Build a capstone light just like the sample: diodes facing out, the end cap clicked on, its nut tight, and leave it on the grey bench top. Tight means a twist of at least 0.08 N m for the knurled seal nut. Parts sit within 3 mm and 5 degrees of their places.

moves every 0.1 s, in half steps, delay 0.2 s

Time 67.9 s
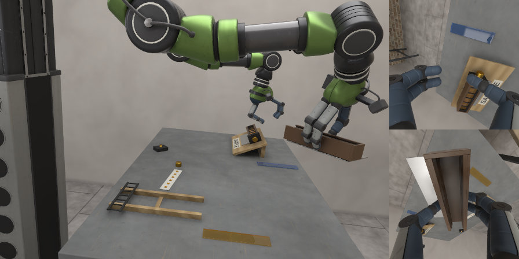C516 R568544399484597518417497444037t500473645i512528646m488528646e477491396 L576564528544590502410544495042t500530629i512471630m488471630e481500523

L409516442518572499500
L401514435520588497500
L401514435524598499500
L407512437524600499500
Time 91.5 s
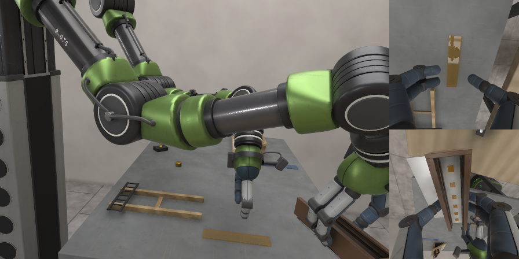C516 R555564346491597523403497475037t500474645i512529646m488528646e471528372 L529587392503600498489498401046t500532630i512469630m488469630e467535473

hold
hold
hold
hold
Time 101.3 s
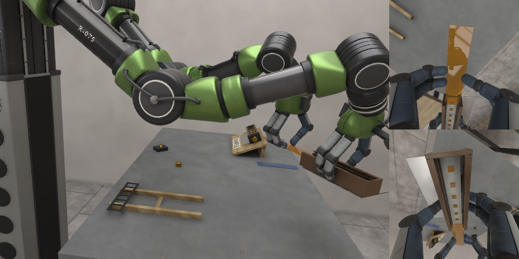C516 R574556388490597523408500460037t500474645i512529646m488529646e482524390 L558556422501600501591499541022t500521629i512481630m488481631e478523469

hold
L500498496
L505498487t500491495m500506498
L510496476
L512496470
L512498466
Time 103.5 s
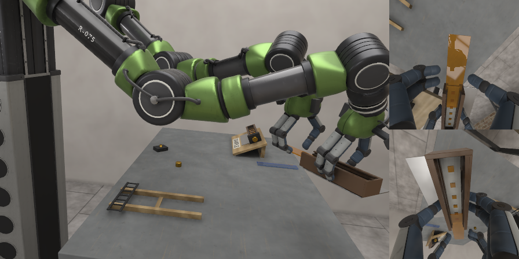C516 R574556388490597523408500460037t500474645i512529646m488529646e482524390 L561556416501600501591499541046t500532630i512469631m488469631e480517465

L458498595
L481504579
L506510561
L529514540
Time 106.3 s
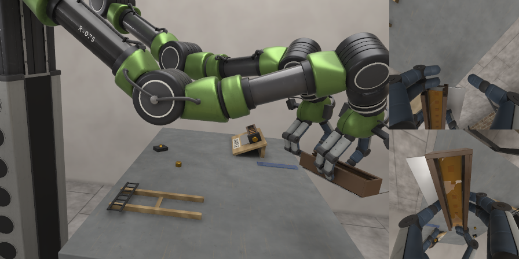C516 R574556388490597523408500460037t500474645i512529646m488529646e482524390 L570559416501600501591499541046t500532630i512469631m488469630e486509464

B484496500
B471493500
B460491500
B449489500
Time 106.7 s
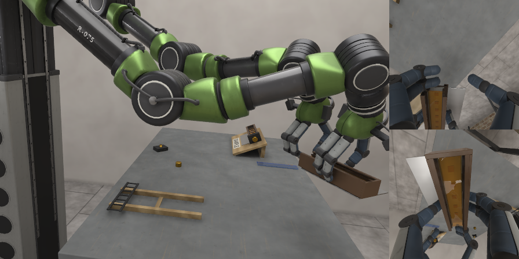C516 R573557388489597522408499460037t500474645i512529646m488529646e479524390 L568560416501600501591499541046t500532630i512469631m488469631e483509464

B442487500
B437485500
B434485500
B433485500
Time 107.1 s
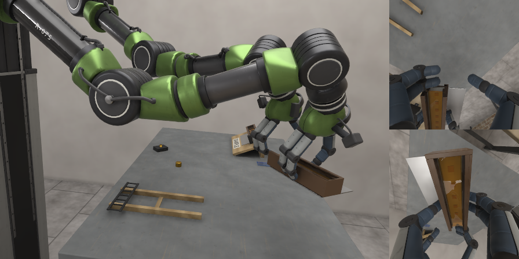C516 R551556385490597523408500460037t500474645i512529646m488529646e459524387 L547559414501600501591499541046t500532630i512469631m488469631e463509462

B435485500
B439486500
B445487500
B454489500
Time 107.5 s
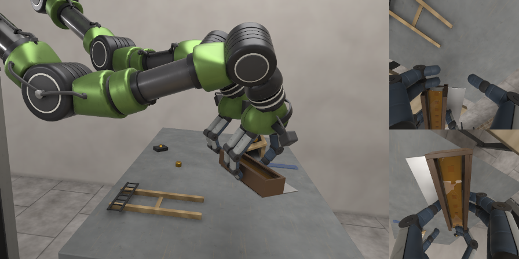C516 R524556382490597523408500460037t500474645i512529646m488529646e432524384 L519559410501600501591499541046t500532630i512469631m488469631e436509458

B464492500
B476495500
B488497500
hold
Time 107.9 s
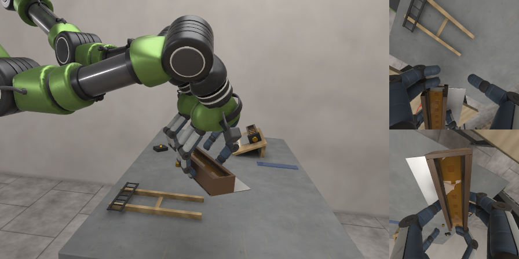C516 R503556380490597523408500460037t500474645i512529646m488529646e412523382 L498558408501600501591498541046t500532630i512469631m488469631e416508456

hold
hold
hold
hold
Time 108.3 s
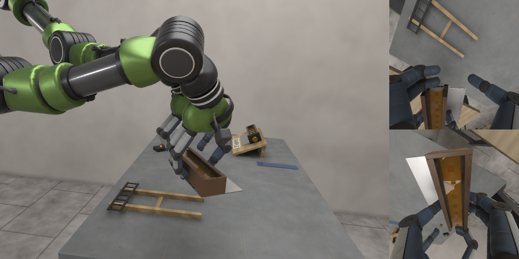C516 R501556380490597523408500460037t500474645i512529646m488529646e409523381 L497559408501600501591499541046t500532630i512469631m488469631e413508456

hold
hold
hold
L494500510t500501500i500499500m500499500
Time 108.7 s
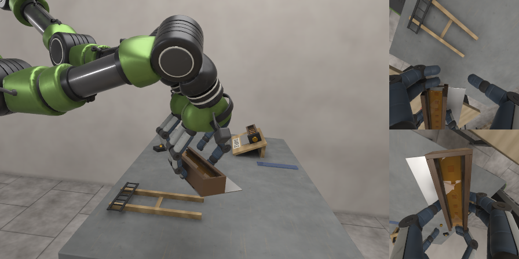C516 R500556379490597523408500460037t500474645i512529646m488529646e408524381 L496559408501600501591498541046t500532630i512469631m488469631e412509456

L489498517t500502501i500498501m500498501
L477500525500504500500
L470500531500508500500
L457506539500512500500
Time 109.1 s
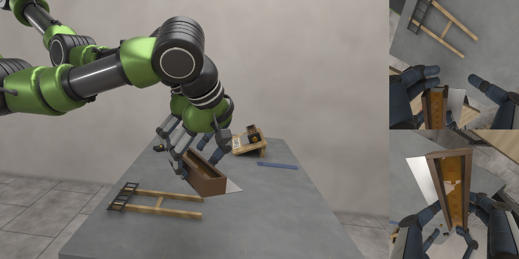C516 R501556379490597523408500460037t500474645i512529646m488529646e408524381 L496559409501600501591499541047t500533630i512469631m488469631e412511456

L449510542500516500500
L435516545500522500500
L426522546499528502500
L411532544499534502500
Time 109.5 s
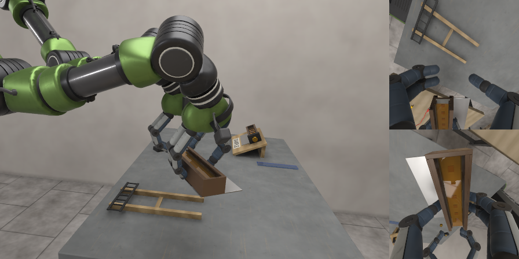C516 R500556379490597523408500460037t500474645i512529646m488529646e408524381 L490560414501600501594498535049t500534631i512467632m488468632e406522461

L401542542499540502500
L391558541501544503500
L389570540501546503500
L405580533499538502500
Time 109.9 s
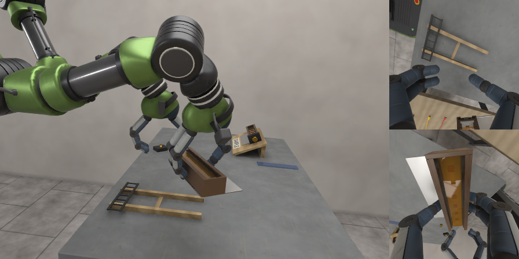C516 R500556379490597523408500460037t500474645i512529646m488529646e408524381 L476565421501600500599499517049t500534631i512467632m488468632e395538471

L428580525499530502500
L457570515
L477554508
L490534503
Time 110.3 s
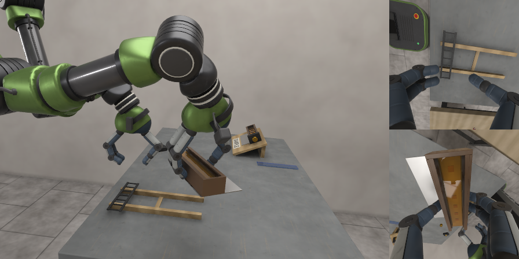C516 R500556380490597523408500460037t500474645i512529646m488529646e408523381 L459578427501600500600499493049t500534631i512467632m488468632e380551482

hold
hold
hold
Rt500529488m500477493 L495512502
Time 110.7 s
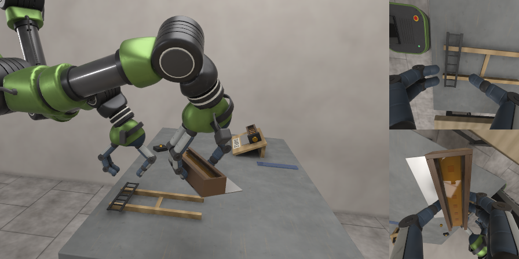C516 R500556379490597523408500460037t500474645i512529646m488529646e408523381 L457586427500600500599500490049t500534631i512467632m488468632e376553484

L493528501500502500500
L489548500
L488556497
L490554498
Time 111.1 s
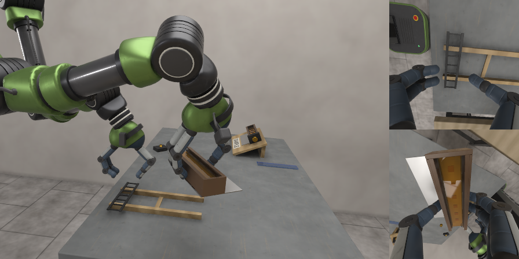C516 R500556379490597523408500460037t500474645i512529646m488529646e408523381 L456588427500600500599500490049t500534631i512467632m488468632e376553485

L492548499
L495538502
L495528502
L497514503
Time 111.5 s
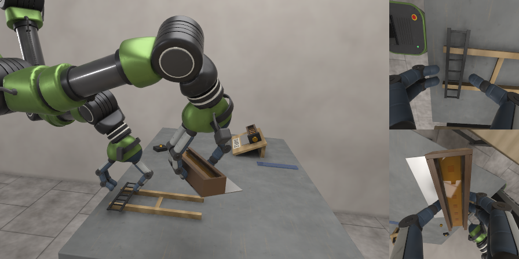C516 R500556379490597523408500460037t500474645i512529646m488529646e408523381 L455597427500600500599500489049t500534631i512467632m488468632e374554486

hold
hold
L499498502
hold
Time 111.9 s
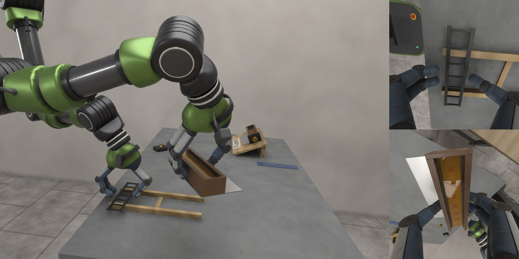C516 R500556379490597523408500460037t500474645i512529646m488529646e408523381 L455601427500600500599500489049t500534631i512467632m488468632e373554487

Lt500496499i500504499m500504499
Lt500495499i500505499
Li500504499m500504499
Lt500494499i500506499m500506499
Lt500494500i500505500
Lt500495500i500505500m500505500
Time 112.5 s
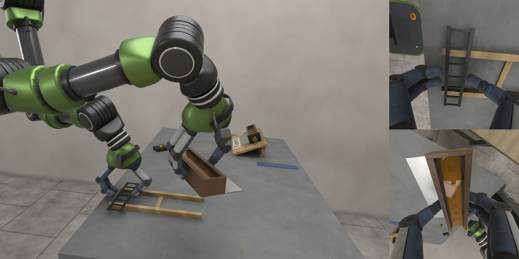C516 R500556379490597523408500460037t500474645i512529646m488529646e408523381 L455601427500600500599500489041t500529630i512472631m488471631e373554486

Lt500495500i500505500m500505500
Lt500500499i500500499m500505500
Lt500498498i500502499m500501499
Lt500496498i500502499m500502499
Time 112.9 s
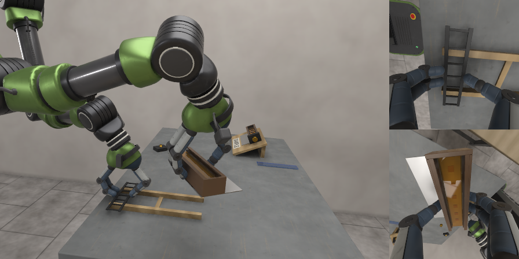C516 R500556379490597523408500460037t500474645i512529646m488529646e408523381 L455601427500600500599500489031t500524630i512476631m488476631e373554486

hold
L497494503i500502499
L497488503t500497499i500503499
L497482503m500502499
L499474502t500497499i500503499m500502499
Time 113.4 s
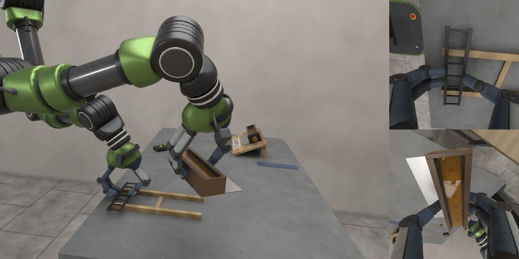C516 R500556379490597523408500460037t500474645i512529646m488529646e408523381 L455600427500600500599500489027t500521628i512478630m488478630e373554486

L499466502m500503499
L499456502t500496498i500504499
L502440505t500495498m500504499
L508422507500496500500
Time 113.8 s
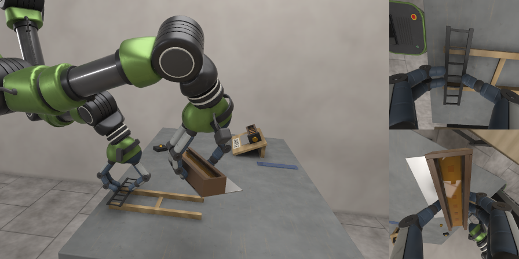C516 R500556379490597523408500460037t500474645i512529646m488529646e408523381 L455596427500600500599500489026t500521628i512478630m488478630e374554486

L525398512500482500500t500494497i500505498
L543378515500466500500t500493497m500505498
L568368514500450500500i500506498m500506498
L583370507500442500500
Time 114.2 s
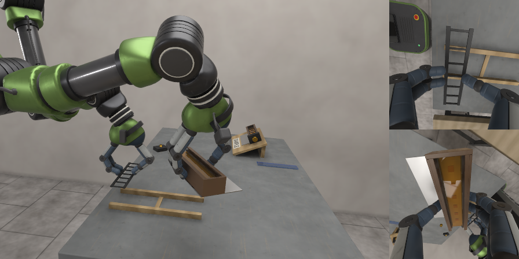C516 R500556379490597523408500460037t500474645i512529646m488529646e408523381 L458582428500600500600500495026t500521628i512478630m488478630e376553484

L592386491502442501500
L590404474502450501500
L574434461502464501500
L554458457500476500500
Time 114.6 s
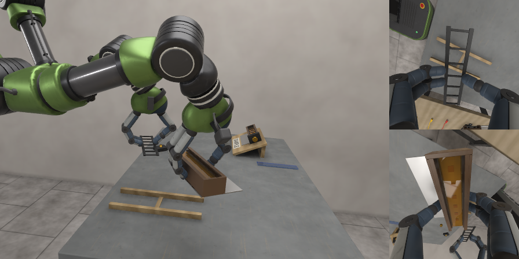C516 R500556379490597523408500460037t500474645i512529646m488529646e408523381 L472562428499600500596501527026t500521628i512478630m488478631e391543474

L533480461
L519488469
L509494482
hold
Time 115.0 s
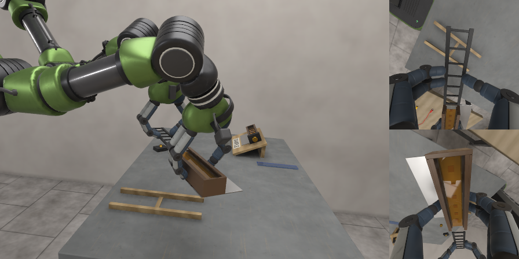C516 R500556379490597523408500460037t500474645i512529646m488529646e408524381 L482555420499600500592501540026t500521628i512478630m488478631e402529465

hold
hold
L497500497500500496500
L499500493500500494500
L499500491
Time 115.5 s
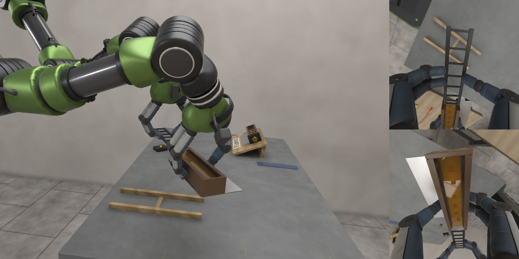C516 R500556379490597523408500460037t500474645i512529646m488529646e408524381 L483554419499600500592501540026t500521628i512478630m488478631e403527464

L501498492
L503498493
L502498494
R497494503 L500498494
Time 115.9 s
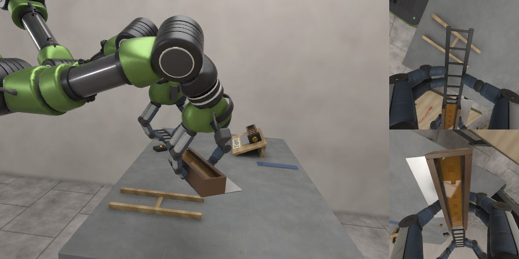C516 R500556379490597523408500460037t500474645i512529646m488529646e408524381 L483555417502600501592498540026t500521628i512478630m488478631e403527463

L500498494
L501496492
L502496490
L501496492
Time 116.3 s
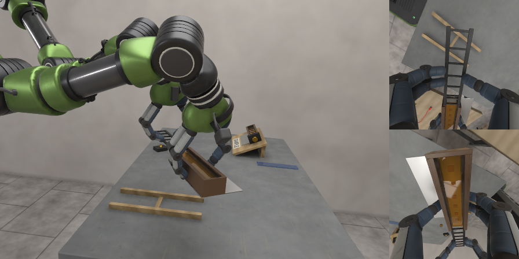C516 R500556379490597522408500460037t500474645i512529646m488529646e408524381 L484555415502600501592498540026t500521628i512478630m488478631e403525462

hold
hold
hold
L495496507
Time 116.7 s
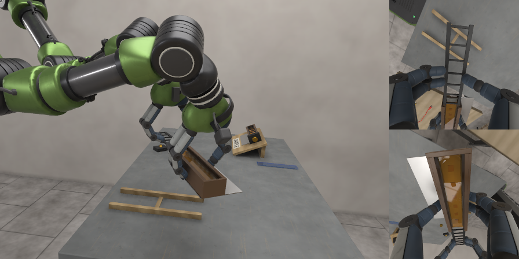C516 R500556379490597523408500460037t500474645i512529646m488529646e408524381 L484555414502600501592498540026t500521628i512478630m488478631e404524461

L493498512
L491498516
L491498518
L492498514
hold
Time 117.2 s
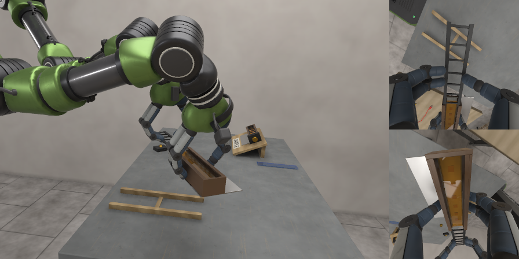C516 R500556379490597523408500460037t500474645i512529646m488529646e408524381 L484555415502600501592498540026t500521628i512478630m488478631e403525462

hold
hold
L499496502504500501500
L500492500507498505500
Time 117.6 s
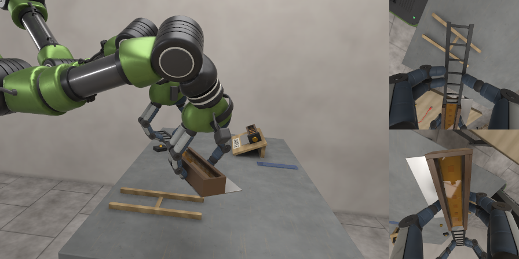C516 R500556380490597523408500460037t500474645i512529646m488529646e408524381 L483555416502600500592498540026t500521628i512478630m488478631e403526463

L501492496507498505500
L502494494506500502500
L502496494
L500498494
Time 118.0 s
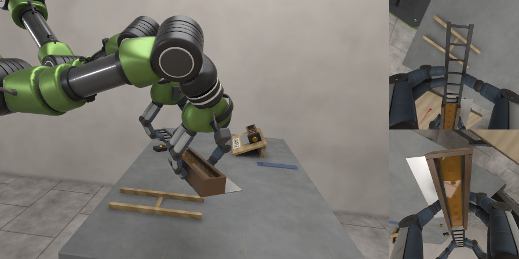C516 R500556379490597523408500460037t500474645i512529646m488529646e408524381 L484554416500600504591499541026t500521628i512478630m488478631e404524461

L500496494
L500498494
L501496496
hold
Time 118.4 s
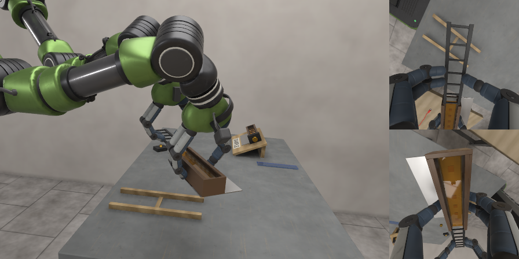C516 R500556379490597523408500460037t500474645i512529646m488529646e408524381 L484554414500600505591498540026t500521628i512478630m488478631e405522460

L499496497
L499500497t500493497i500503499m500508496
L500500496
L500498496
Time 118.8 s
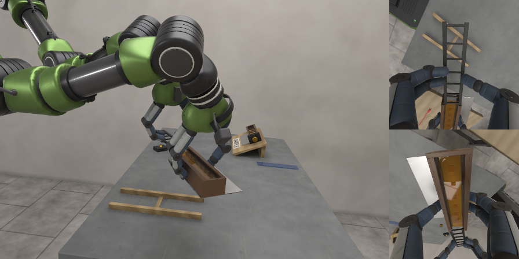C516 R500556379490597523408500460037t500474645i512529646m488529646e408524381 L485554414500600505591498540023t500520628i512483628m488477631e405521459

Lt500496499i500503500m500505499
Lt500502504i500500503m500500503
Lt500500504i500502503m500501503
Lt500499503i500503502m500502502
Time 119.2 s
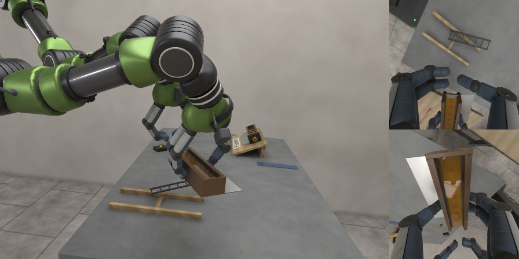C516 R500556380490597523408500460037t500474645i512529646m488529646e408524381 L485554412500600505591498540010t500513625i512486628m488485628e406520458

Lt500497501i500505500m500504501
Lt500496501i500505500m500505501
Lt500495500i500505500m500505500
Lt500495500i500505500m500505500
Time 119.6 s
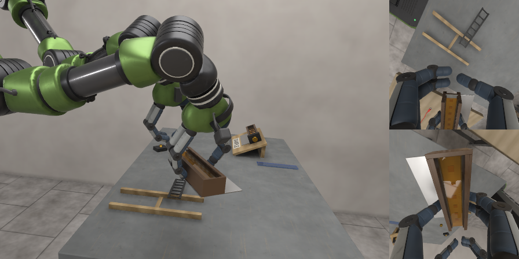C516 R500556380490597523408500460037t500474645i512529646m488529646e408524381 L485554412500600505591498540007t500512629i512489631m488487631e406520458

L497502507t500508500i500492500m500493500
L499512519498504499500t500518500i500482500m500484500
L502526538496510499500t500522501i500479501m500480501
L507540559494518500500t500518501i500482501m500482501
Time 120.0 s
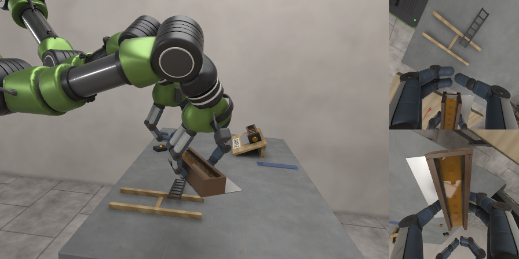C516 R500556379490597523408500460037t500474645i512529646m488529646e408524381 L485554413500600505591498540001t500509630i512492631m488491631e406520458

L510552582491528501500i500489501
L513562602487542499500
L515572614483550500500
L514580611482554497500
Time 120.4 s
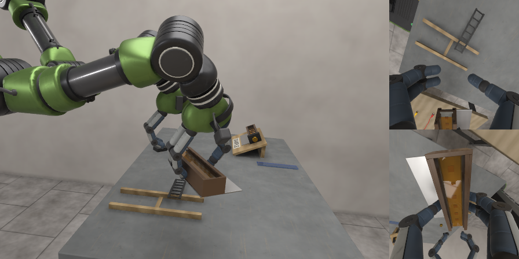C516 R500556379490597523408500460037t500474645i512529646m488529646e408524381 L487562423500600501596500529047t500533631i512469632m488469632e404528466

L512584595484548498500
L509582570486538499500
L506574545490526498500
L501562524
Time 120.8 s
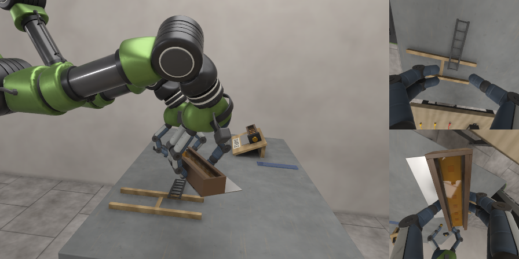C516 R500556380490597523408500460037t500474645i512529646m488529646e408524381 L490576440499600492600501499049t500534631i512468632m488467632e398541482

L499544513
hold
L497508503500500500500
hold
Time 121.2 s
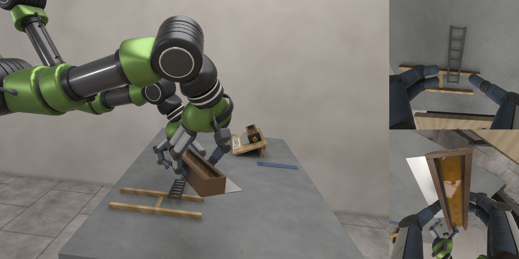C516 R500556379490597523408500460037t500474645i512529646m488529646e408524381 L490586444499599488600500490049t500534631i512467632m488467632e395545488

L497498501
hold
hold
hold
L497496501
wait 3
L499512502
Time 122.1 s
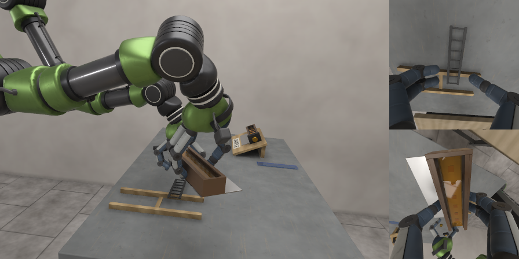C516 R500556380490597523408500460037t500474645i512529646m488529646e408524381 L490587444499599488600500490049t500534631i512467632m488467632e395545488

L499530504
L499548504
L496556505
L497554503
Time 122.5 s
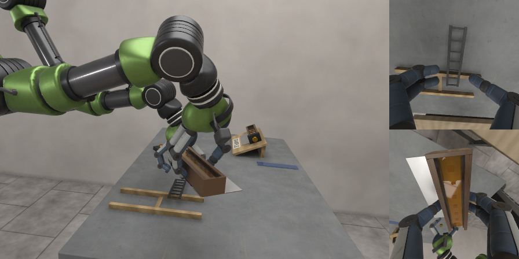C516 R500556380490597523408500460037t500474645i512529646m488529646e408524381 L491590444499599489600500490049t500534631i512467632m488467632e395545488

L497548503
L497536503
L497526503
L497514503
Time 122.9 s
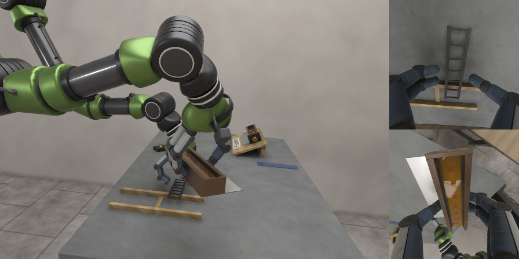C516 R500556380490597523408500460037t500474645i512529646m488529646e408524381 L491599444498599489600500490050t500534631i512467632m488467632e395546489

hold
L497500501
hold
hold
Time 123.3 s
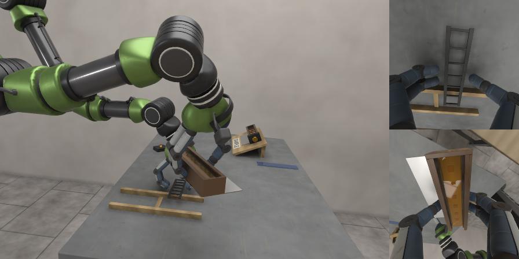C516 R500556380490597523408500460037t500474645i512529646m488529646e408524381 L490602445499599488600500490050t500534631i512467632m488467632e394546489

Lt500495499i500504499m500505499
hold
Li500504499
Lt500494499i500505499m500506499
Li500506500
Lt500495500i500505500m500505500
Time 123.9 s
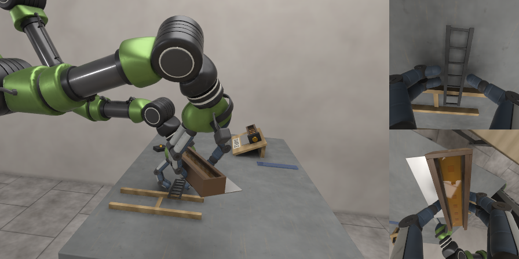C516 R500556380490597523408500460037t500474645i512529646m488529646e408524381 L490602444499599488600500490041t500530630i512471631m488471631e394546489

Lt500495500i500505500m500505500
Lt500495500i500505500m500505500
Lt500499500i500501500m500501500
Lt500498499i500502499m500502499
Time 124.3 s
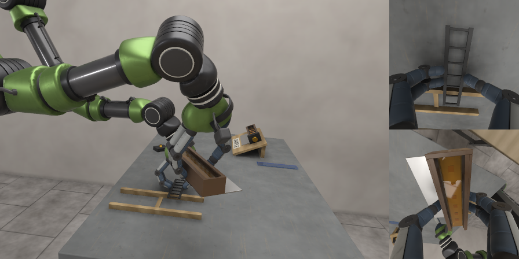C516 R500556380490597523408500460037t500474645i512529646m488529646e408524381 L491602444499599488600500490030t500524630i512476631m488477631e394546489

L497498501t500497498i500502498
L497492501t500495498i500504498m500504498
L497484501
L497476503t500495498i500505499m500505499
